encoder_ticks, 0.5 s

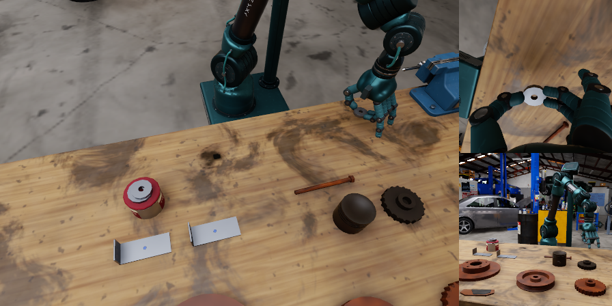R joints -46 13 118 0 48 16, 325 315 968, 1 1 -100, 87 49 1, 29, tips 0 -28 129, 35 78 145, 12 19 131, -12 21 131, -35 78 145. Camera 775 -200 1544, -57 14 -81, 24 97 0
1525,2194,3394,2050,2597,2234,29,0,-28,129,35,78,145,12,19,131,-12,21,131,-35,78,145

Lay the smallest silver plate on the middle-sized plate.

1656,2087,3407,2052,2697,2101,15,0,-11,120,35,78,145,12,5,124,-12,7,124,-35,78,145
